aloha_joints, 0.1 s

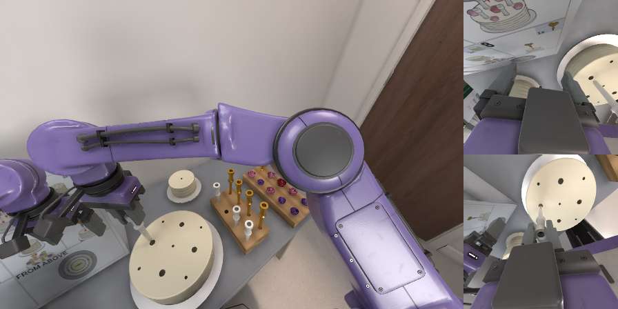R joints 136 -15 73 71 -8 -99 121, 371 173 242, 0 0 -100, -27 -96 0, 24. L joints 157 77 36 122 -35 -116 78, 400 339 172, 0 0 -100, 0 -100 0, 94. Torso joints 585. Base. Camera 134 -18 592, 76 -17 -63, -21 -98 0
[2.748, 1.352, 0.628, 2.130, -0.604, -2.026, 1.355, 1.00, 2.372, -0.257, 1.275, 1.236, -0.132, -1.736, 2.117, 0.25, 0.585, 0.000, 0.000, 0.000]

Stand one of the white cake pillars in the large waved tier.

[2.748, 1.352, 0.628, 2.130, -0.604, -2.026, 1.354, 1.00, 2.361, -0.249, 1.263, 1.276, -0.168, -1.677, 2.103, 0.00, 0.585, 0.000, 0.000, 0.000]
